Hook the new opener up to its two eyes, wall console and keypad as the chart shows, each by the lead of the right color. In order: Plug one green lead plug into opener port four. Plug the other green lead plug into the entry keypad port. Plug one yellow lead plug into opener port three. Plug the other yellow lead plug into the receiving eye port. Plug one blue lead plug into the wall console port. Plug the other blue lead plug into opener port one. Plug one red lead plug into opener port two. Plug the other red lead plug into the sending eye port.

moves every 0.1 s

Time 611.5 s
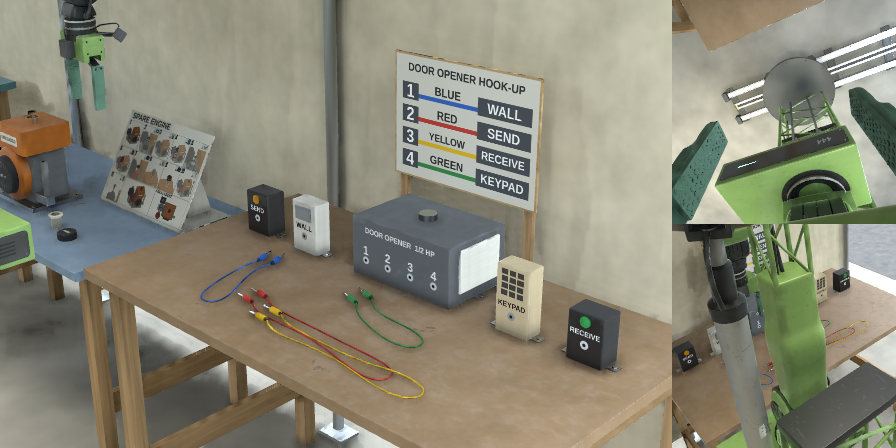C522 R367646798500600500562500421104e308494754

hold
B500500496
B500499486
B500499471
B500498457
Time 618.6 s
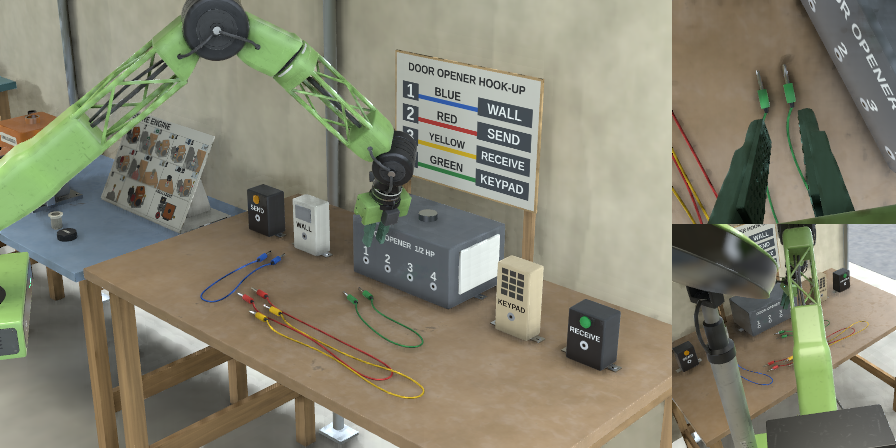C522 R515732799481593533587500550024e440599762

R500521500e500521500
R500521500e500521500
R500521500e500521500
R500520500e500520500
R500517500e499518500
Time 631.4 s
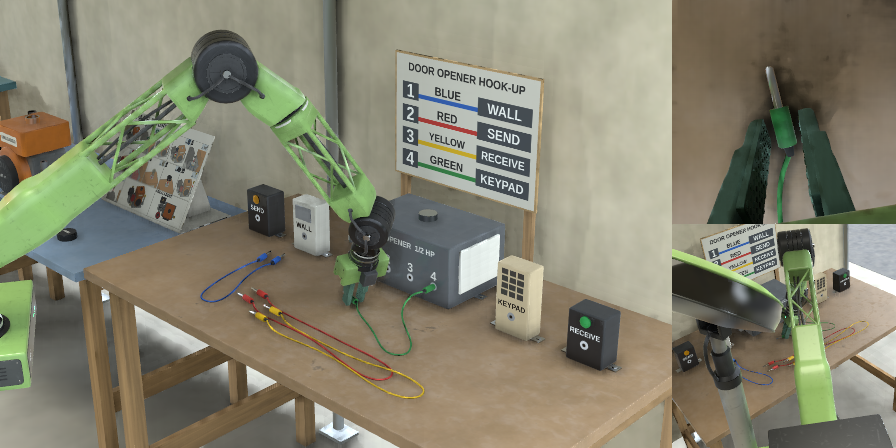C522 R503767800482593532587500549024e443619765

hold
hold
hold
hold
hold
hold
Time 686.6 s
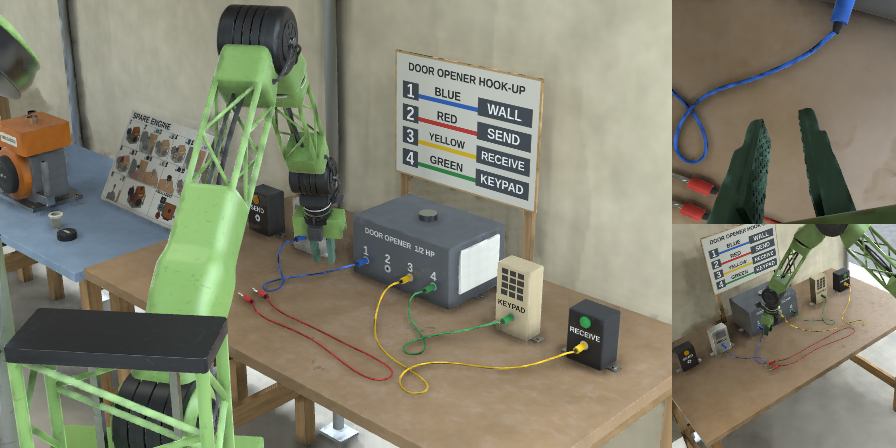C522 R487749816507596526597499477024e463599729

R475500489500476501500
R475501490501477501500
R476500491501478500500
R477500492502479500500
R478500492503481501500
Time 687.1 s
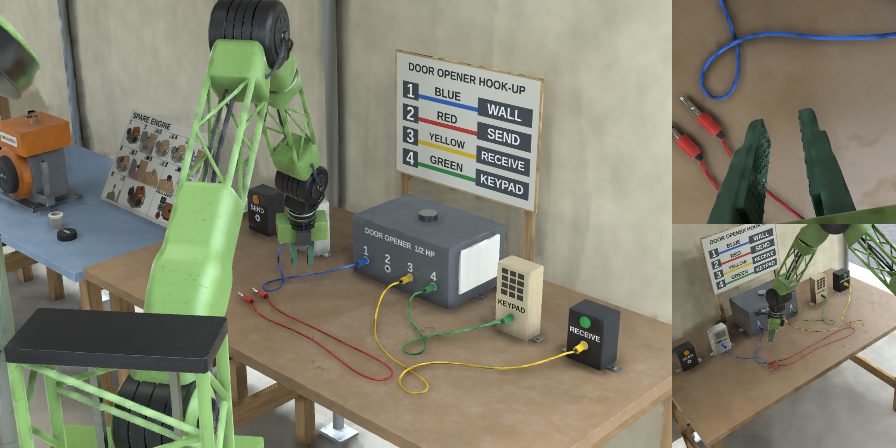C522 R475750811496596527599500515024e460595727

R477500492503482501500
R476500492504482501500
R476501491504482502500
R475500490503484502500
R472500489503485502500
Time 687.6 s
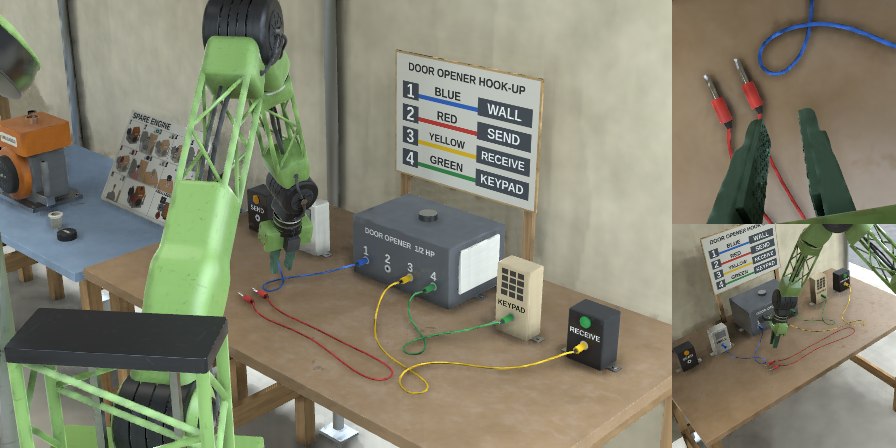C522 R461750805483594530587500549024e457593725

R477500491503489502500
R490500496
hold
hold
hold
hold
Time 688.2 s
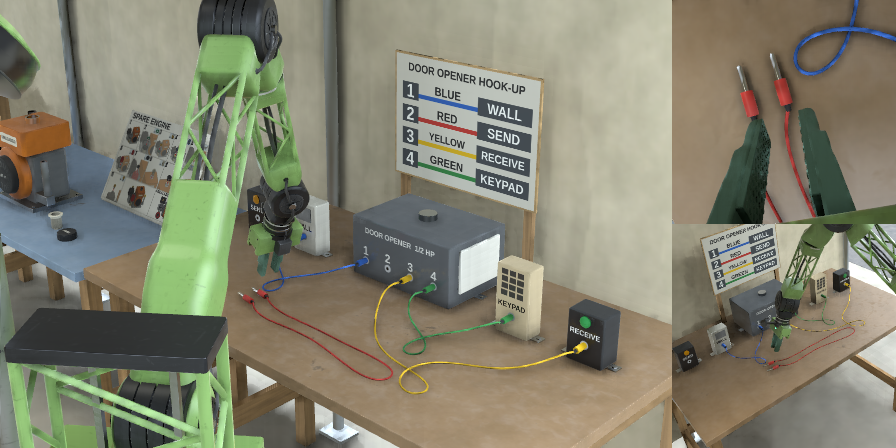C522 R456750803479593531582500557024e456592724

R497509504500498500500
R494518508500497500500
R493526510499496500500
R493527509500496500500
R495527507500497500500
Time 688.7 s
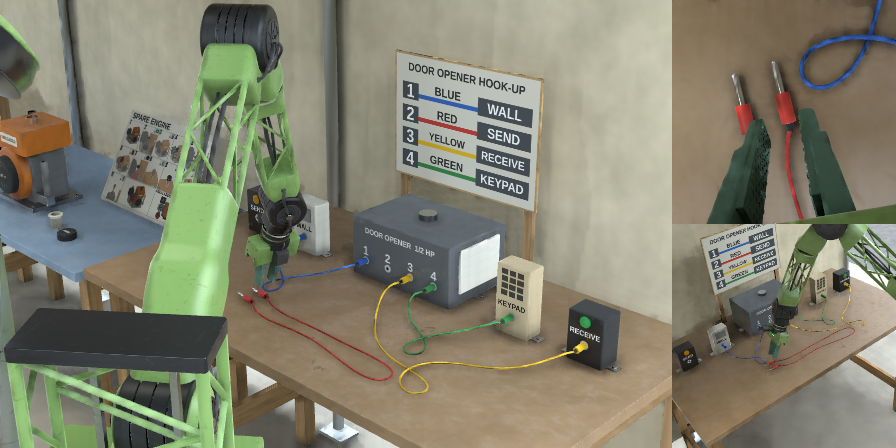C522 R453759806477593529579500561024e456600732

R496524505
R498517503
R498512502
R499505501
hold
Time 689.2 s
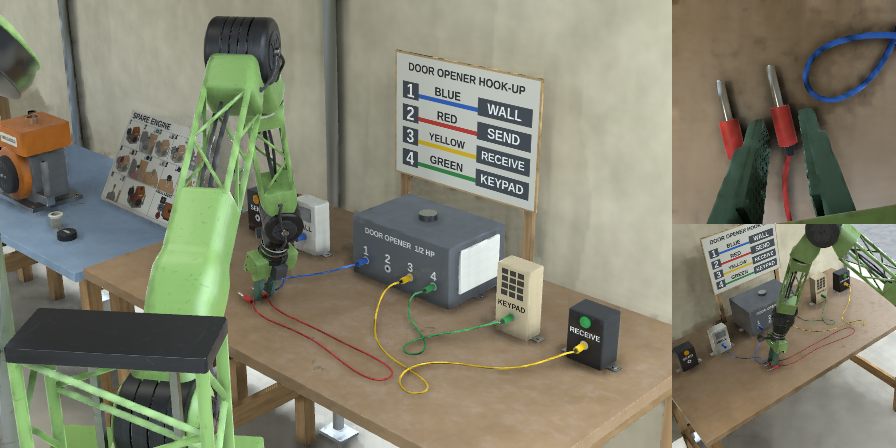C522 R452767808477593529578500562024e456606738

hold
R500502500500500500490
R500502500500500500490
R500502500500500500490
R500501501500500500482
hold
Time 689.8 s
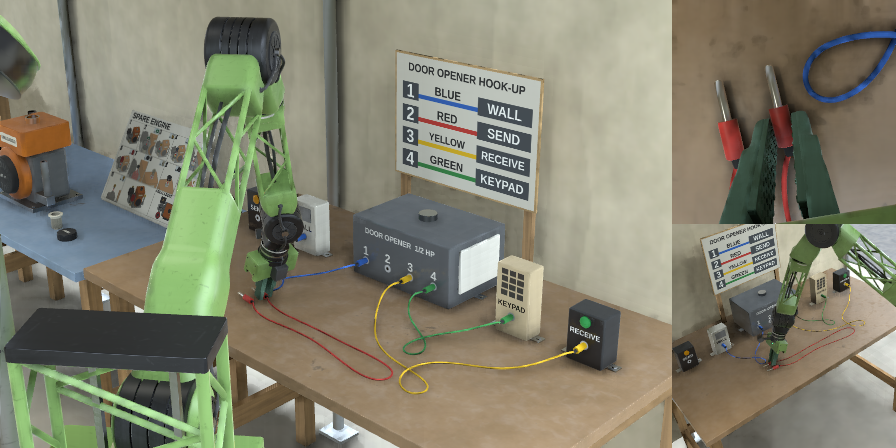C522 R452768808477593529578500562014e456606738

hold
hold
hold
hold
hold
R501487500
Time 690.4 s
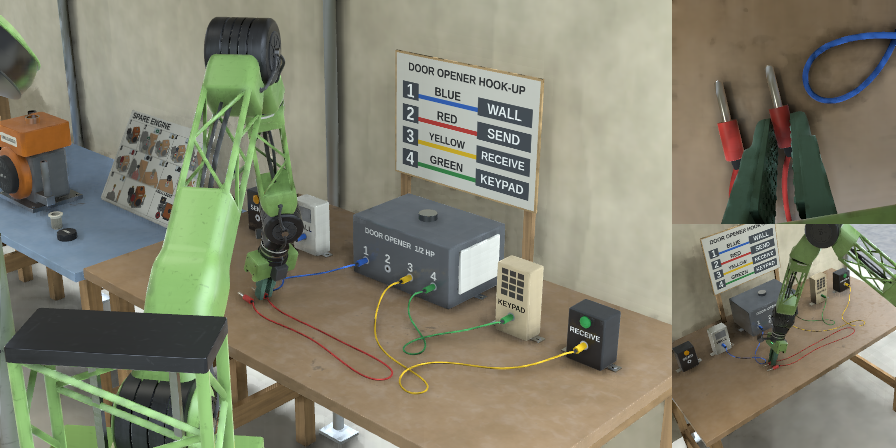C522 R452768808477593529578500562012e456606738

R503475499500501500500
R510473498498505499500
R516481499496509497500
R519486499495512496500
R520489497494513496500
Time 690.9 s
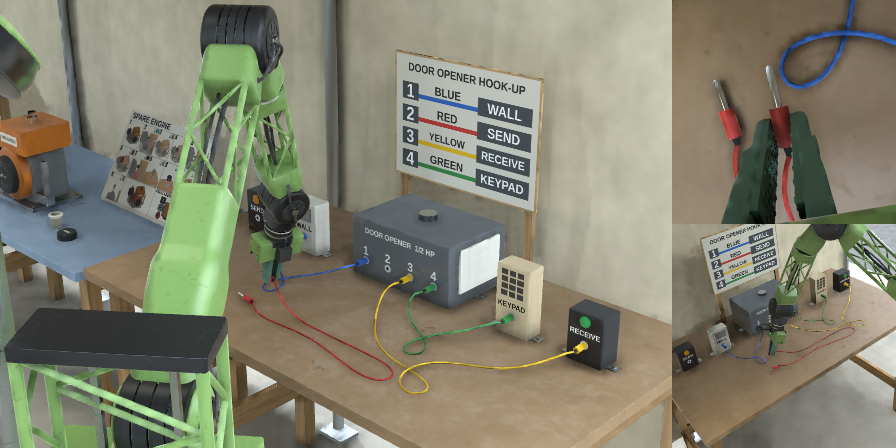C522 R457757808483595527585500553012e455598731

R522494497494514497500
R523498498494515497500
R524499497494517498500
R525501496493518498500
R526502497494520498500
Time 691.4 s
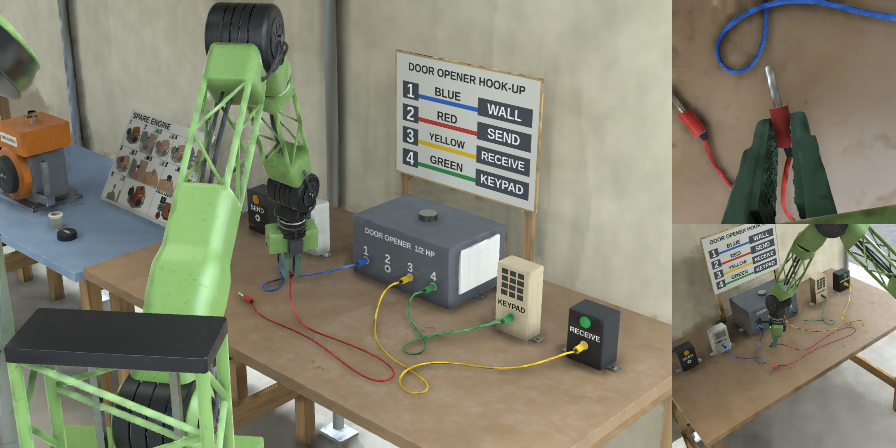C522 R470755806494598519597500526012e458598730

R529502497495525499500
R534503497496529500500
R537503497499531500500
R535502498503531499500
R532501499506527497500
